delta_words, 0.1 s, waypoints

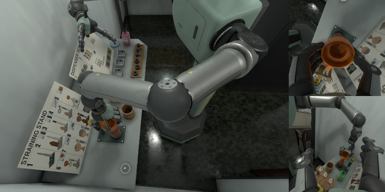R -234 498 541, 54 11 -84, -77 -33 -54, 126, tips 0 -75 145, 23 74 147, 0 74 147, -23 74 147. L -215 734 253, 1 100 -3, -93 0 -36, 78, tips 0 51 145, 23 -40 146, 0 -45 146, -23 -40 147. Base. Camera 1794, -5 88 47, 100 6 0

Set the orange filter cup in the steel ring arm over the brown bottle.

R away 2 tipaway 0 L right 1 down 1 away 6 tipaway 1 cw 1 close 14t500473498i500506500m500516498r500508499 B500500500
